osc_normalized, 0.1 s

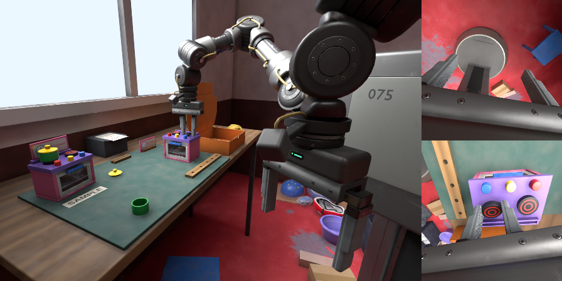R 243 -631 918, 0 -1 -100, 72 -70 1, 32. L 314 -38 930, 0 0 -100, 0 -100 0, 110. Camera 537 125 1122, -44 -85 -28, -89 46 2

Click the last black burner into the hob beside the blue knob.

[-0.006, 0.001, 0.007, 0.000, 0.000, 0.000, 0.59, 0.000, 0.000, 0.000, 0.000, 0.000, 0.000, -1.00]
